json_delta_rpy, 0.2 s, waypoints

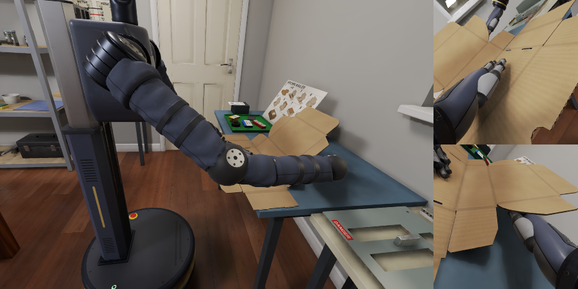R 686 -184 753, 25 25 -93, 37 87 33, 28, tips 55 104 75, 26 141 101, 4 153 102, -18 145 97, -40 123 85. L 447 -19 703, 27 -14 -95, -84 45 -30, 28, tips 55 -104 74, 27 -143 97, 4 -151 104, -17 -143 100, -40 -122 87. Base. Camera 209 -732 1182, 17 88 -44, 98 -16 6

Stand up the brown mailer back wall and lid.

{"right": {"position": {"x": -27.0, "y": 20.1, "z": 11.9}, "rotation": {"roll": -0.1, "pitch": 12.7, "yaw": 7.7}, "thumb": {"thumb_x": 0.3, "thumb_y": -0.2, "thumb_z": -0.1}, "index": {"index_x": 0.7, "index_y": 2.8, "index_z": -3.7}, "middle": {"middle_x": -0.1, "middle_y": 0.0, "middle_z": 0.0}, "ring": {"ring_x": -0.1, "ring_y": 0.0, "ring_z": 0.0}, "little": {"little_x": -0.1, "little_y": 0.0, "little_z": 0.0}}, "left": {"position": {"x": -0.3, "y": -0.3, "z": -2.1}, "rotation": {"roll": 0.5, "pitch": 1.2, "yaw": -0.3}, "grip": 0.26, "thumb": {"thumb_x": 0.4, "thumb_y": -0.4, "thumb_z": -0.1}, "index": {"index_x": 0.4, "index_y": -0.4, "index_z": -0.9}, "middle": {"middle_x": 1.6, "middle_y": 7.4, "middle_z": 7.0}, "ring": {"ring_x": -0.1, "ring_y": -2.2, "ring_z": -1.6}, "little": {"little_x": -0.6, "little_y": -1.5, "little_z": -2.3}}}
